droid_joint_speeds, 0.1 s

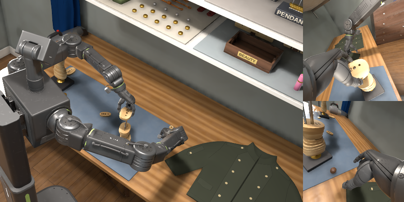R joints 81 59 -103 76 131 -50 -51, 539 -299 173, -19 15 -97, 62 78 0, 45, tips 13 0 105, 13 78 106, 6 36 62, -8 34 55, -18 33 50. L joints 89 16 -89 104 77 -53 45, 425 -140 311, -23 -17 -96, -60 80 0, 36, tips 11 -7 104, 12 -71 105, 5 -38 52, -9 -36 47, -18 -35 43. Torso joints 801. Base. Camera -374 -1066 1596, 52 50 -70, 76 -64 11

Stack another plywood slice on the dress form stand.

[0.00, 0.00, 0.00, 0.00, 0.00, 0.00, 0.00, 0.45, 0.000, 0.000, 0.000, 0.000, 0.000, 0.000, 0.000, 0.000, 0.000, 0.000, 0.000, 0.000, 0.000, 0.000, 0.000, -0.05, 0.01, -0.03, 0.01, -0.06, 0.03, 0.01, 0.74, 0.000, 0.000, 0.000, 0.000, 0.000, 0.000, 0.000, 0.000, 0.000, 0.000, 0.000, 0.000, 0.000, 0.000, 0.000, 0.000, 0.000, 0.000, 0.00]
